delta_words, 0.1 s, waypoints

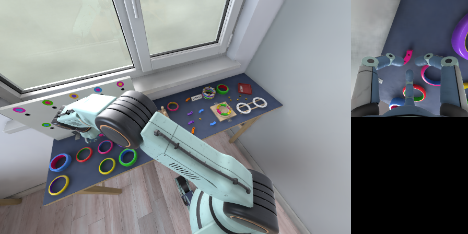R -423 614 292, -8 98 20, 38 21 -90, 26, tips 0 -21 132, 18 10 133, -18 11 132. Base. Camera 640, 0 83 56, 100 0 0

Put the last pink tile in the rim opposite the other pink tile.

R down 4 tipaway 0 open 1t500500500i500500500m500500500 B500501500
